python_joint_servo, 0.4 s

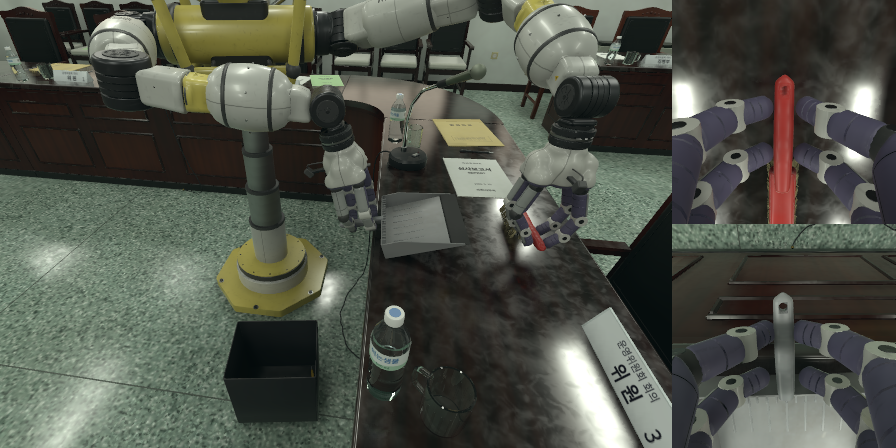R joints 87 -12 -96 73 -93 67 100, 605 349 776, 6 29 -96, -97 24 1, 16, tips 30 -20 234, 29 21 234, -29 30 234, -29 -30 234. L joints -57 124 31 74 -62 63 -102, 757 774 813, 7 -1 -100, -25 -97 -1, 24, tips 30 25 235, 29 -24 234, -29 -25 234, -29 24 234. Torso joints 558. Camera 1411 183 1359, -80 9 -59, 11 99 1
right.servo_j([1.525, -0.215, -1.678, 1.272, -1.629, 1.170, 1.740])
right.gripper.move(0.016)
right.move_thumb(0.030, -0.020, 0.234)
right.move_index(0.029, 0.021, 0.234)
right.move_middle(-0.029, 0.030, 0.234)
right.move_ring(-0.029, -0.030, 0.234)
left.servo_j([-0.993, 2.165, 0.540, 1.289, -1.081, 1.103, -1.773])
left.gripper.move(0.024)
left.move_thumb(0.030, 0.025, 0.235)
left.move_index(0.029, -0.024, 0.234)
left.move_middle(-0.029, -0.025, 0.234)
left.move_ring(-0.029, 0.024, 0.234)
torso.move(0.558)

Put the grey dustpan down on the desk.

right.servo_j([1.531, -0.195, -1.661, 1.300, -1.634, 1.150, 1.748])
right.gripper.move(0.001)
right.move_thumb(0.030, -0.004, 0.228)
right.move_index(0.029, -0.007, 0.221)
right.move_ring(-0.029, -0.031, 0.234)
left.servo_j([-0.994, 2.167, 0.539, 1.287, -1.080, 1.105, -1.773])
left.gripper.move(0.050)
left.move_thumb(0.030, 0.038, 0.235)
left.move_index(0.029, -0.038, 0.234)
left.move_middle(-0.029, -0.038, 0.234)
left.move_ring(-0.029, 0.038, 0.235)
